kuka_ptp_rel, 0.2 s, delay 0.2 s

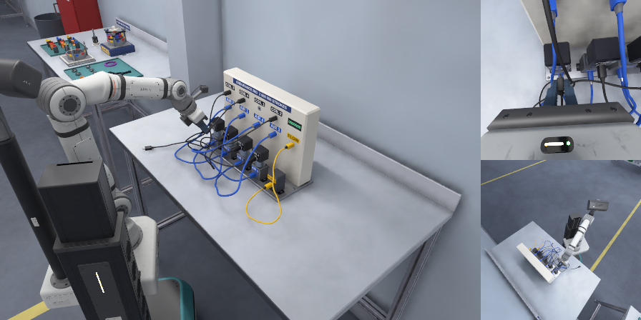R joints 51 -12 122 -8 40 16, 313 -341 112, 24 -44 -87, -88 -48 0, 13. Torso joints 312. Base. Camera -869 -287 811, 80 -13 -58, -16 -99 0

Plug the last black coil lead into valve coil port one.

PTP_REL {A1 0.25, A2 0.71, A3 -0.63, A4 0.17, A5 -0.11, A6 -0.34}
GRIP(0.4)
